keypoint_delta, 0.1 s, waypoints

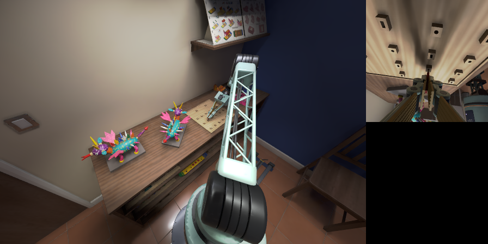R 252 771 867, -58 64 -49, 65 0 -76, 5. Camera 832, 0 70 71, 100 0 0

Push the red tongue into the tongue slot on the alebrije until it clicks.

R495485500503500496497500504
